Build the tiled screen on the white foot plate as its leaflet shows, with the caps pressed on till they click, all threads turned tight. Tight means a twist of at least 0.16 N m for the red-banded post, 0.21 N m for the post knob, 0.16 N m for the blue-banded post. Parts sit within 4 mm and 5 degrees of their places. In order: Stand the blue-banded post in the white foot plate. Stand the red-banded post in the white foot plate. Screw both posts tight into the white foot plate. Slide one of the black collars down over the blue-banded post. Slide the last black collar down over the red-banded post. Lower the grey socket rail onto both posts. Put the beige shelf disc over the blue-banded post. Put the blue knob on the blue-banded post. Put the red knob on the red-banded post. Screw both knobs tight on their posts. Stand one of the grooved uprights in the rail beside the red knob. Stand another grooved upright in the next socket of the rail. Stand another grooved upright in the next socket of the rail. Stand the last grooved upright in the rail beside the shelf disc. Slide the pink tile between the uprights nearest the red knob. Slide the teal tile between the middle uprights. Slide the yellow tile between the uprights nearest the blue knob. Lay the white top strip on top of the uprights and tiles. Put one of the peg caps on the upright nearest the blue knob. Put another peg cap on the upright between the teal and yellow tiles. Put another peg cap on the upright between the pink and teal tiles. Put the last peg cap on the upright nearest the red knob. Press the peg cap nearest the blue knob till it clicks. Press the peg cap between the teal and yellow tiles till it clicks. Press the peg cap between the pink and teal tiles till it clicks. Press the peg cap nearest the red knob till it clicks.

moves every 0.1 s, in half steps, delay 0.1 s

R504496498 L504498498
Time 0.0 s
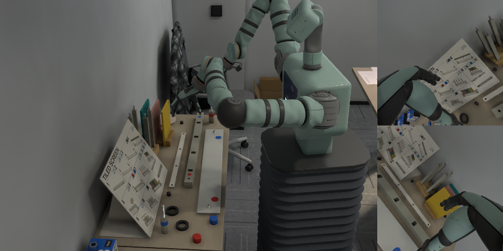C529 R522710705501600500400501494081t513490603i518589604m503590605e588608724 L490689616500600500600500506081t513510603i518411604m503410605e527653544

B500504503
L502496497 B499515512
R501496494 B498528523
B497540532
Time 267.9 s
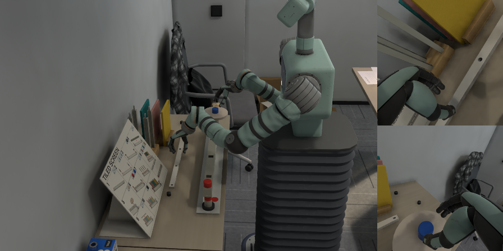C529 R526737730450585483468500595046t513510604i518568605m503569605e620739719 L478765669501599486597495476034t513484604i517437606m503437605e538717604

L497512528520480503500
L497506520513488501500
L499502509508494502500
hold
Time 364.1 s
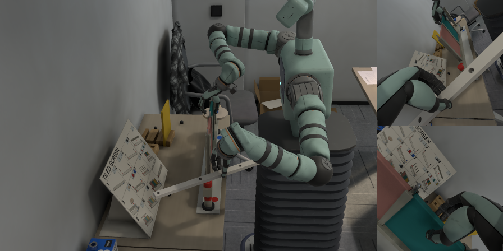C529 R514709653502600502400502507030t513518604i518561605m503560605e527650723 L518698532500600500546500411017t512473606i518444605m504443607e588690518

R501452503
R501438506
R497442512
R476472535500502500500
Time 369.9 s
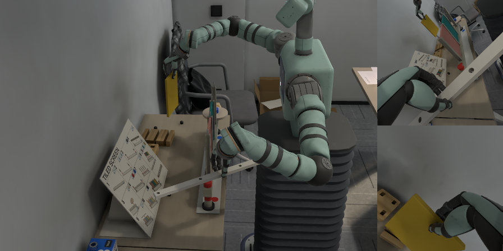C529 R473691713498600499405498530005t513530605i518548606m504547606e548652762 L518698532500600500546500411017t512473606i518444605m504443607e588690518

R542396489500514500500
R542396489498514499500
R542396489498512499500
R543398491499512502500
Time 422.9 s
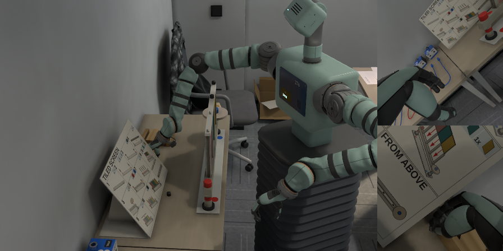C529 R449772661500600500400500496012t512531605i518556607m504554608e505671696 L552731515500600500600500495041t513487605i518434606m504434605e639654498

R501398503
R502396501
R502396501
R502396501e519442530
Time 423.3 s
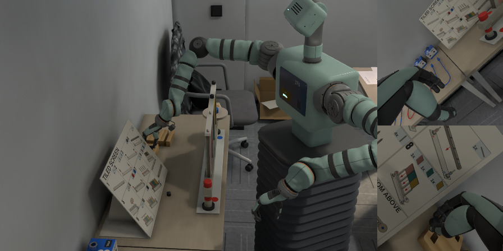C529 R449754661499600500400499496012t512531605i518556607m504554608e506655703 L552731515500600500600500495041t513487605i518434606m504434605e639654498

R504394498e523440528
R512400491498496499500
R531414469500490500500
R548430449501486498500
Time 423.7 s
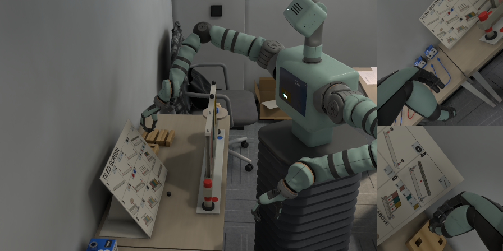C529 R450728660500600499400500495012t512531605i518556607m504554608e511641710 L552731515500600500600500495041t513487605i518434606m504434605e639654498

R555438438501484498500
R559440435500482500500
R558442437500482500500e509460482
R558442437499482497500
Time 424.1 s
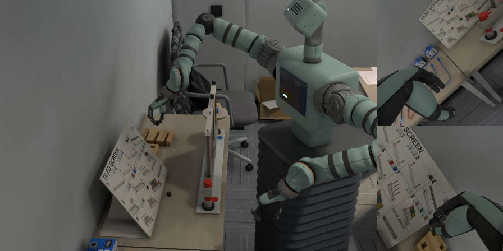C529 R462714647499600500401499483012t512531605i518556607m504554608e514633709 L552731515500600500600500495041t513487605i518434606m504434605e639654498

R558442437499484497500
R559442438500484500500
R559442438500482500500
R557442439498482499500
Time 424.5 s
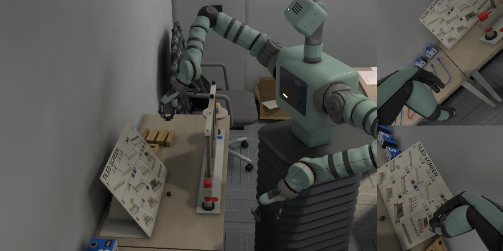C529 R474702632500600500404500470012t512531605i518556607m504554608e516624704 L552731515500600500600500495041t513487605i518434606m504434605e639654498

R556444440498482499500
R552448445500484500500e514464466
R542458458500488500500
R530472471498492499500
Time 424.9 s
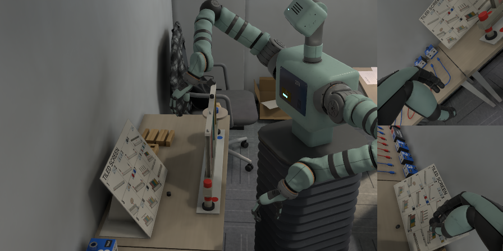C529 R485691620500600500409500459012t512531605i518556607m504554608e519616697 L552731515500600500600500495041t513487605i518434606m504434605e639654498

R515484488
hold
hold
R501498503
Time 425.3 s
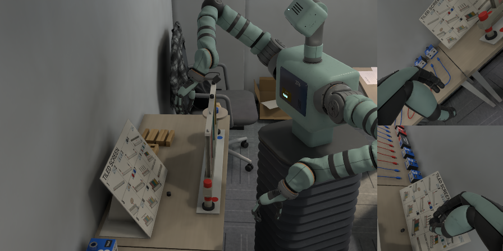C529 R490686614500600500411500455012t512531605i518556607m504554608e520614695 L552731515500600500600500495041t513487605i518434606m504434605e639654498

B500501499
B500504494
B500510484
B500517473
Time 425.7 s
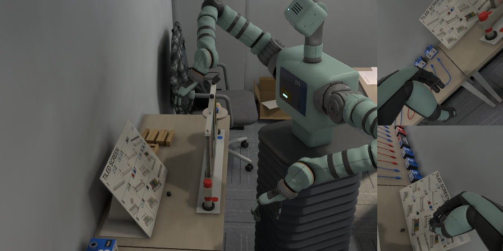C529 R490686615500600499410500455012t512531605i518556607m504554608e521614694 L552731515500600500600500494041t513487605i518434606m504434605e639654497

B501523463
B502528455
B502534446
B502538439
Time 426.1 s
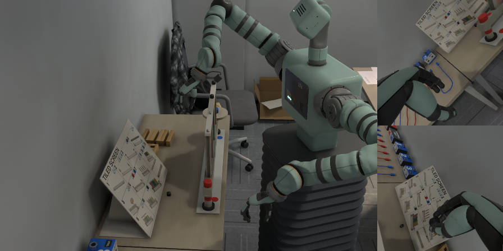C529 R492686619500600499406500465012t512531605i518556607m504554608e531614694 L542731513500600500599500483041t513487605i518434606m504434605e627654485

B502542433
B503545428
B503546425
B503548423
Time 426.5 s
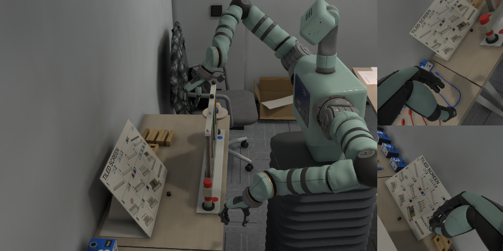C529 R497686624500600499401500485012t512531605i518556607m504554608e550614691 L524731510500600500593500463041t513487605i518434606m504434605e601654466

B503548423
B504547424
B504545427
B503543431
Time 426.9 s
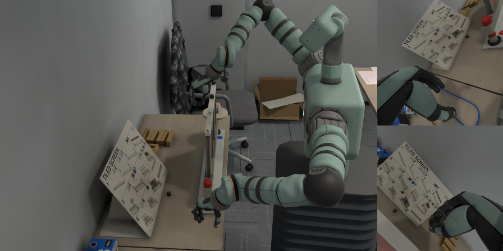C529 R504686629500600500400500509012t512531605i518556607m504554608e571614682 L503731512500600500582500442041t513487605i518434606m504434605e567654451

B502539437
B502535444
B501530452
B501524461
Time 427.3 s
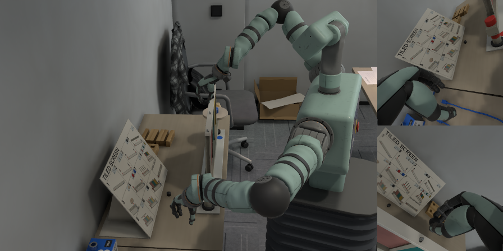C529 R510686633500600500404500529012t512531605i518556607m504554608e587614671 L486731518501600500569500427041t513487605i518434606m504434605e537654446

R505498503 B501518471
B500512481
B500505491
hold
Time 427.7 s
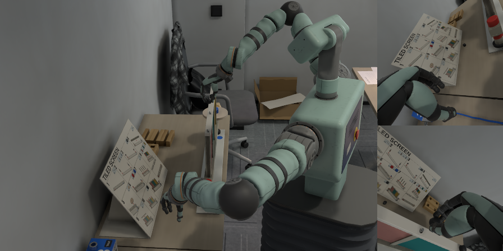C529 R513686634500600500407500537012t512531605i518556607m504554608e594614665 L479731522501600500562500421041t513487605i518434606m504434605e522654445

R507496504500498500500
hold
hold
hold
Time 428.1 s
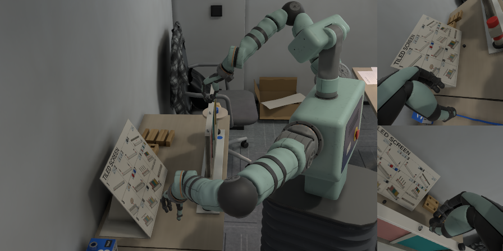C529 R514686635500600499407500538012t512531605i518556607m504554608e594614664 L479731523500600500561500421041t513487605i518434606m504434605e522654445

R499512497500502500500
R501526498500504500500
R503530499 L503496502
R503526502
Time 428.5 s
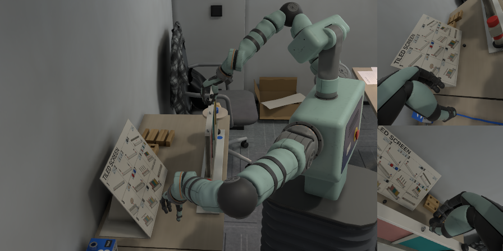C529 R513689634500600500408500539012t512531605i518556607m504554608e592615664 L478731522500600500561500421041t513487605i518434606m504434605e522654445

R503514502
hold
hold
hold
